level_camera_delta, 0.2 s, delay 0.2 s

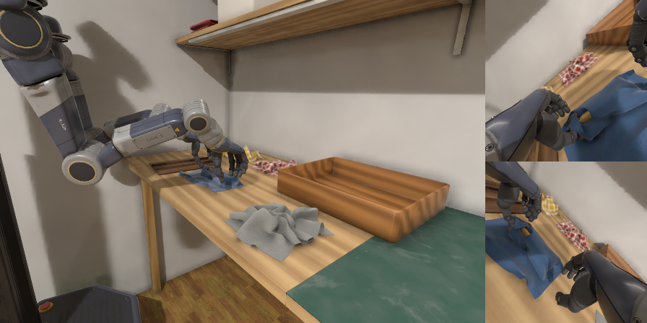R -45 255 762, 6 99 9, 59 -11 80, 35, tips 14 21 124, 22 72 126, 4 71 125, -12 71 122, -28 74 109. L -131 264 945, 19 98 10, -85 22 -48, 36, tips 15 -21 125, 21 -73 126, 4 -72 126, -12 -73 122, -28 -74 109. Base. Camera 1070, 0 27 96, 100 -1 0

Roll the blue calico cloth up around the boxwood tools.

R500500500500500500499t500500500i499499499m500500500r500499500l499500500 L504512496500500500500t500500500i500500500m500500500r500500500l500500500
